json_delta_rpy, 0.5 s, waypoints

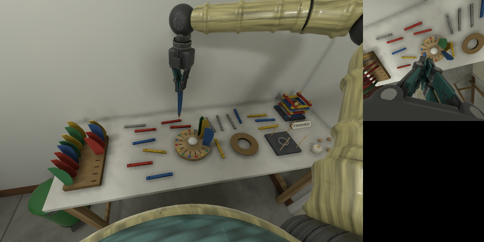R 670 -165 340, -7 5 -100, -64 -77 1, 2. Base. Camera 128 -22 730, 66 -18 -73, -26 -97 0

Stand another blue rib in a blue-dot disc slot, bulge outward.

{"arm": {"position": {"x": 6.0, "y": -72.6, "z": -46.8}, "rotation": {"roll": 0.1, "pitch": 0.1, "yaw": 10.4}, "grip": 0.00}}
